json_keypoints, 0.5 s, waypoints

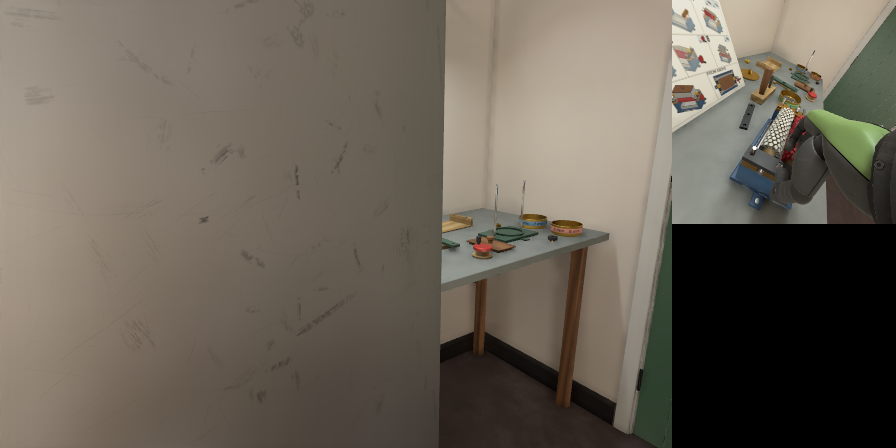R 502 -637 123, 16 -8 -98, -28 -96 3, 17, tips 17 24 106, 17 69 108, 6 43 74, -10 40 66. Base. Camera -243 41 438, 70 -67 -25, -70 -72 -5
{"arm": {"points": [482.7, -627.6, 241.2, 506.8, -618.8, 122.5, 496.5, -654.5, 123.6], "thumb": [16.8, 24.3, 106.2], "index": [17.2, 69.5, 107.9], "middle": [6.0, 43.4, 74.2], "ring": [-9.9, 39.9, 65.9]}, "base": [0.0, 0.0, 0.000]}

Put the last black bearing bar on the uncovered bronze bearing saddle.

{"arm": {"points": [548.5, -590.1, 292.0, 564.2, -577.4, 172.2, 568.6, -614.6, 174.7], "thumb": [17.2, 24.5, 106.2], "index": [16.4, 69.4, 107.6], "middle": [6.0, 43.4, 74.1], "ring": [-9.9, 39.9, 65.7]}, "base": [0.0, 0.0, 0.001]}
